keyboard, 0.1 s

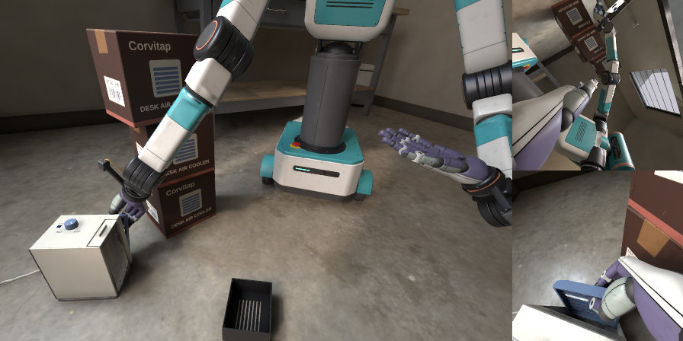R -370 459 505, -60 70 -38, -7 43 90, 4, tips 15 38 121, 20 54 120, 3 60 123, -12 55 119, -27 57 108. L 345 119 428, -35 -93 4, 78 -32 -54, 27, tips 56 -104 74, 27 -141 92, 5 -150 97, -17 -142 92, -40 -121 80. Camera 575, 3 49 87, 100 -5 0

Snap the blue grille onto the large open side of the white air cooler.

R> a1 k1 e2 l1 z2 index 0 1 0 little 0 1 0
